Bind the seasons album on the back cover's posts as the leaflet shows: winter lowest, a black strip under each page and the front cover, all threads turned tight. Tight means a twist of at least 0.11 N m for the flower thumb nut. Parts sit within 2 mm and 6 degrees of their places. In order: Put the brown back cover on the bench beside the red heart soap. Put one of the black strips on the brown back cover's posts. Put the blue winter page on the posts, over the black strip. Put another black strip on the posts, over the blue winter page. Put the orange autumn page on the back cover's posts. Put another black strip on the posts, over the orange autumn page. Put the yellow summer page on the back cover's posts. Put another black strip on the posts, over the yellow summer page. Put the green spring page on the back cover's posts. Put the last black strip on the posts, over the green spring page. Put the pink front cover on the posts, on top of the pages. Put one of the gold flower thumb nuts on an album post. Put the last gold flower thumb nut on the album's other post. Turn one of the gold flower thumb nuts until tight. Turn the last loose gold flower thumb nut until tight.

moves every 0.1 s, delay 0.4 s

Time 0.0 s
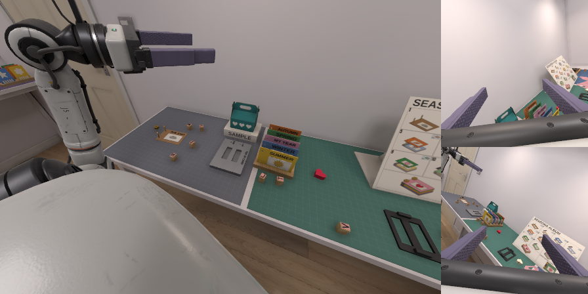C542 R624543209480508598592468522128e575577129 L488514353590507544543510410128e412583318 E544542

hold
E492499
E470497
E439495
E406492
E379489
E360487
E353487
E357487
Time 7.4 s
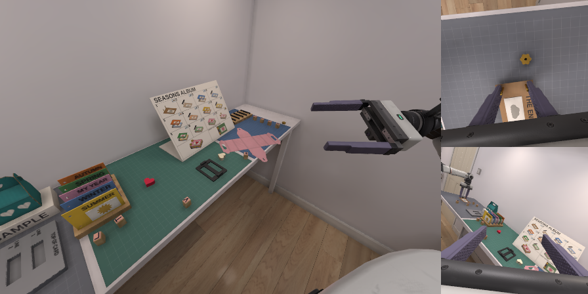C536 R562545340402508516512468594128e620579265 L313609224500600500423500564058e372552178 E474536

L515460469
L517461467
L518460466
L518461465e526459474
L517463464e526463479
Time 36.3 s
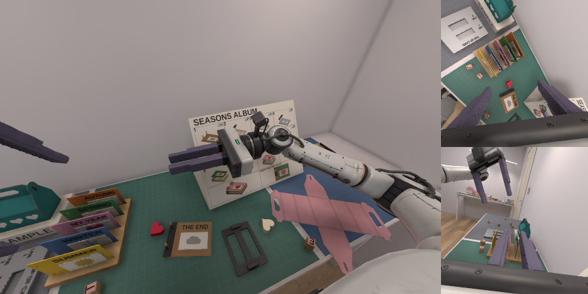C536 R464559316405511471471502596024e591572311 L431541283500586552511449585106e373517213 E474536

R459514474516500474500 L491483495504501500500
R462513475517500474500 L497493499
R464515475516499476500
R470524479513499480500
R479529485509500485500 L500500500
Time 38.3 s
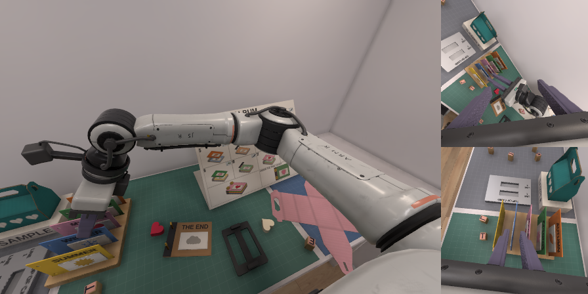C536 R422590295450585484471500596024e528541323 L420518276501574567515433573106e371518201 E474536

R500500500500500500476
hold
hold
hold
hold
hold
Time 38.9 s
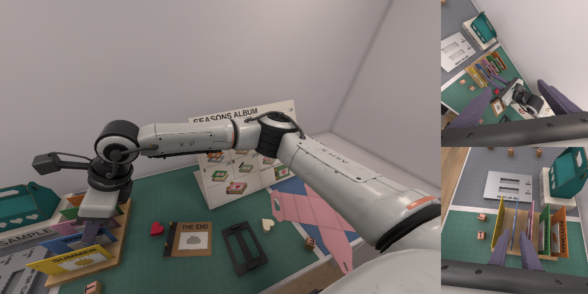C536 R421593295450585484471500596024e528543323 L420518276501574567515433573106e371518201 E474536

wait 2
R500492500 L501494505501499502500
R500482500 L502485511503497504500
R500469500 L504471520505495507500e511473522
R501458500 L505462527506492509500e519460523
R504450502498501500500 L511471527503488513500e528450522
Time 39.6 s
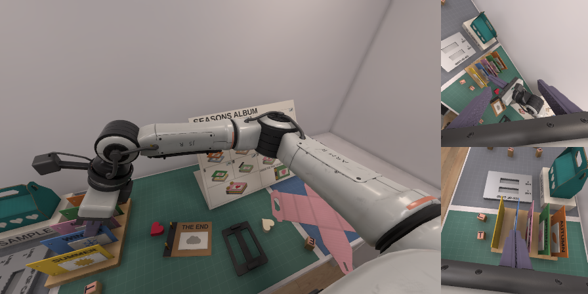C536 R421593296449585485471500596001e528543323 L420518276501574567515433573106e371518201 E474536

R510448504495502500500 L517491522498486515500e535448520
R525460511487506500500 L521520513494489510500e531459510
R540475518479509500500 L523545507492494503500e521474501
R547484522474510500500 L523556510495502496500e504497502
R549487522472511500500 L525555516499508490500e489516507
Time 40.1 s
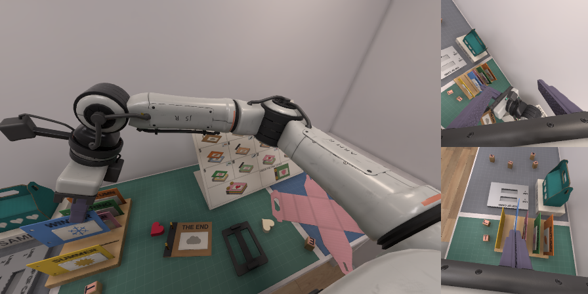C536 R422575296449585484471501596001e528534323 L423505287482569571516431571106e380501212 E474536

R549488522472511500500 L525553520501512486500e480531513
R549487523473511500500 L524551522502513486500e478537514
R544488521475510500500 L521548524502511489500e482534513
R537490518479508500500 L516543524502508492500e490527514
R526494513485505500500 L508531519501504495500
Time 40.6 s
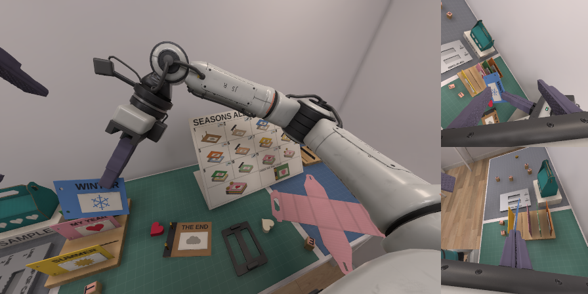C536 R442560305444574462486537592001e549539328 L435526294476574563514438577106e387492216 E474536

R516496508491503500500 L502518514
R507498503 L500508507
hold
R500501500500500499500
hold
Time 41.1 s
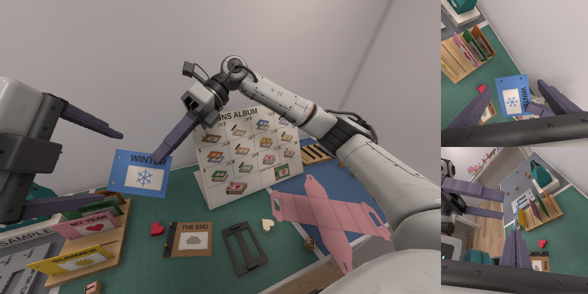C536 R464554315436554445499571570001e571548326 L445550306500574567515434573106e380507224 E474536

L500501501
L501505505
L502509509501500500500
L502511510
L502510509501499501478
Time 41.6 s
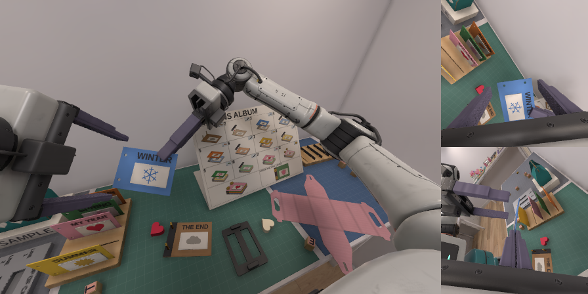C536 R466553316436552444501574568001e573548325 L445552308501574567515433573106e380508225 E474536

L501506506
L500503503500500500500
hold
hold
hold
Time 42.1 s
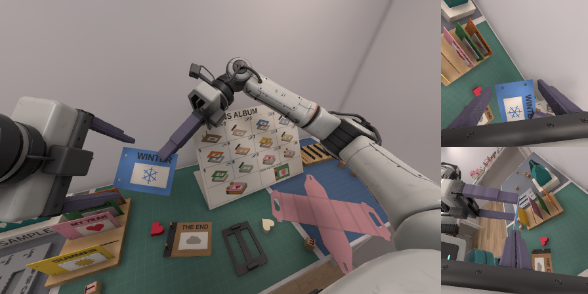C536 R466554316436552444501573568001e573548325 L446557312500573568515433572106e381510229 E474536

R500500499
hold
hold
R500500499500500501523
hold
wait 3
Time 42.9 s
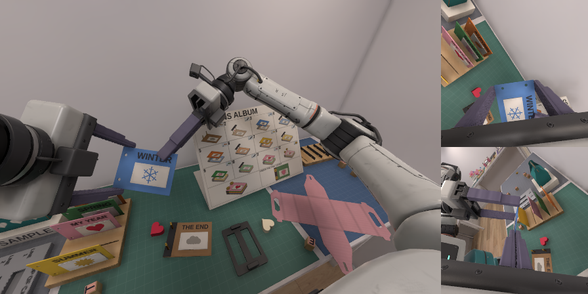C536 R466553316435552445501573568001e573548325 L446557313500573568515433572090e381510230 E474536

hold
R503498503
R508494507 L499501499
R517484513500502498500 L498502497
R528473517502506496500 L497504496
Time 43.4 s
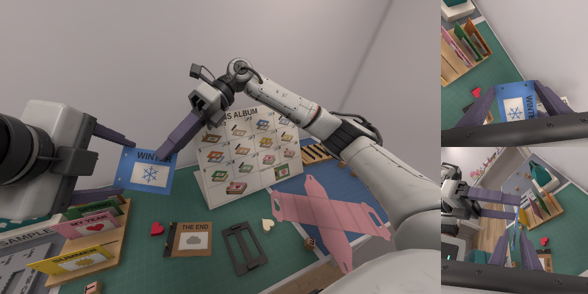C536 R466554316435552445501573568024e573548325 L446557313500573568515433572090e381510230 E474536

R536464518504512494500 L498506495498500500500
R541458516506519491500 L501508495496499500500
R545457516506522491500 L504510496495498500500
R549460518504523492500 L506511497494498499500
R552469523501523495500 L508513497493499499500
